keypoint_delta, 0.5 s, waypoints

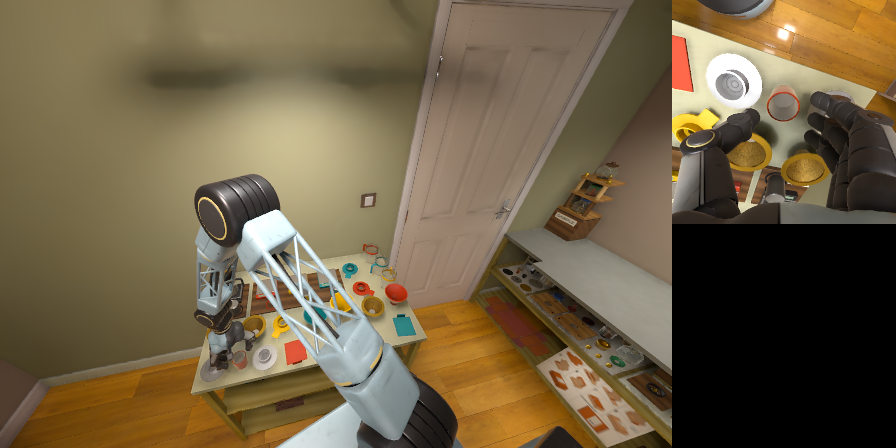R -388 907 425, 0 100 0, -89 0 -45, 65, tips 0 -45 176, 30 43 178, 0 43 178, -30 42 178. Base. Camera 1000, 0 58 82, 100 0 0

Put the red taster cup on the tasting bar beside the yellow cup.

R504544499494499505509499496t500500500i500500500m500500500r500500500 B500500500
